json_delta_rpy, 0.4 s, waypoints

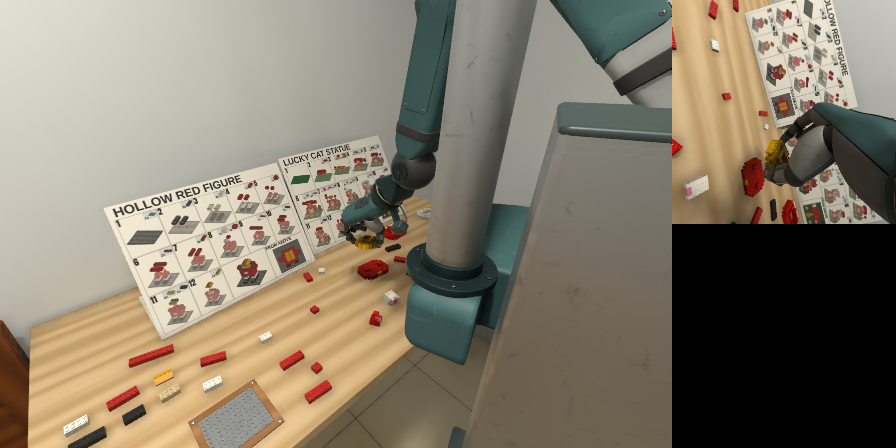R 210 402 157, 36 1 -93, -13 99 -4, 27, tips 15 17 124, 15 74 125, 6 45 63. Base. Camera -351 130 533, 75 46 -47, 51 -86 -3

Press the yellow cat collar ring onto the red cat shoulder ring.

{"arm": {"position": {"x": 124.3, "y": -92.6, "z": -6.2}, "rotation": {"roll": 2.5, "pitch": -0.8, "yaw": -21.0}, "grip": 0.13, "thumb": {"thumb_x": 1.1, "thumb_y": 17.9, "thumb_z": -3.2}, "index": {"index_x": 1.9, "index_y": -18.0, "index_z": -4.0}, "middle": {"middle_x": 0.0, "middle_y": 0.0, "middle_z": -0.1}}}
